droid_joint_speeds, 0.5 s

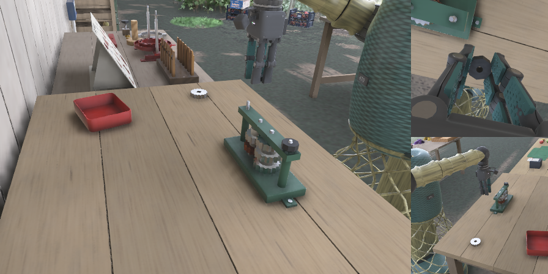R joints 113 13 88 106 -68 -87 -103, 571 175 171, 1 0 -100, 25 -97 0, 27. Torso joints 520. Base. Camera 742 909 418, -6 -86 -50, -100 4 4

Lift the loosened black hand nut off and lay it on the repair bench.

[0.05, 0.11, -0.35, 0.30, -0.09, 0.38, 1.72, 0.99, 0.001, 0.000, 0.000, 0.000]
